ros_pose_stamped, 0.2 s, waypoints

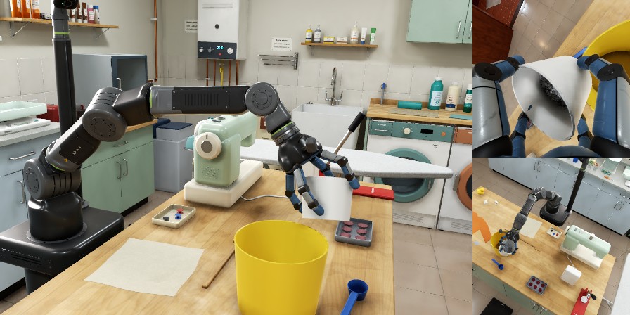R 786 -14 219, 63 -6 -77, -76 16 -63, 114, tips 0 -66 147, 64 0 147, -1 64 146, -61 2 146. Camera 869 -849 529, -32 91 -27, 94 34 3
pose: {position: {x: 0.7856, y: -0.0142, z: 0.2187}, orientation: {x: -0.604, y: 0.721, z: -0.239, w: 0.240}}
gripper: {position: 0.1140}
thumb: {thumb_x: 0.0000, thumb_y: -0.0656, thumb_z: 0.1466}
index: {index_x: 0.0636, index_y: 0.0003, index_z: 0.1469}
middle: {middle_x: -0.0005, middle_y: 0.0644, middle_z: 0.1464}
ring: {ring_x: -0.0612, ring_y: 0.0023, ring_z: 0.1460}

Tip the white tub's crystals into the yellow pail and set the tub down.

pose: {position: {x: 0.7521, y: -0.1713, z: 0.2336}, orientation: {x: -0.749, y: 0.549, z: -0.346, w: 0.136}}
gripper: {position: 0.0997}
thumb: {thumb_x: 0.0000, thumb_y: -0.0504, thumb_z: 0.1468}
index: {index_x: 0.0400, index_y: -0.0004, index_z: 0.1450}
middle: {middle_x: -0.0002, middle_y: 0.0388, middle_z: 0.1446}
ring: {ring_x: -0.0393, ring_y: 0.0003, ring_z: 0.1451}
